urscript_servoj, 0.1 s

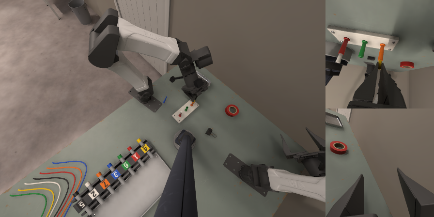R joints -57 -4 145 57 17 27, 273 -320 127, 75 60 -28, 60 -45 66, 75. L joints 42 -22 140 37 51 -54, 182 82 67, -18 -69 -70, 97 -25 -1, 8. Camera -116 35 619, 28 23 -93, 62 -78 0
servoj([-0.9997, -0.0624, 2.5310, 1.0018, 0.3026, 0.4686]) # right
rq_move(0) # right
servoj([0.7307, -0.3832, 2.4510, 0.6449, 0.8844, -0.9363]) # left
rq_move(229) # left

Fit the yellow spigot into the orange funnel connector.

rq_move(148) # left
